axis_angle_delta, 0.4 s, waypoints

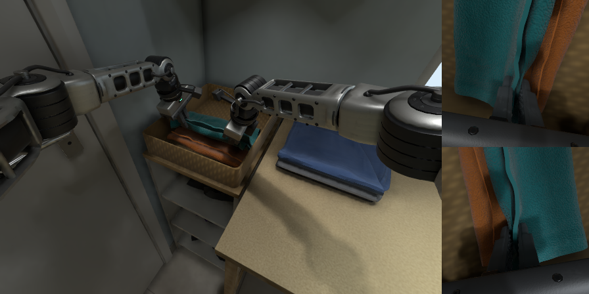R 601 79 73, 33 21 -92, 92 -27 27, 9. L 653 252 72, 24 -14 -96, -92 27 -28, 9. Base. Head 12 42. Camera 122 17 471, 73 15 -67, 21 -98 0

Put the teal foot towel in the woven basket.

right position: -2.1 0.6 -0.8; rotation: 0.26 0.96 -0.01 4.5; gripper: 3.3
left position: -2.3 0.6 -0.9; rotation: 0.28 0.96 0.00 4.5; gripper: 3.4
head: -0.1 0.1
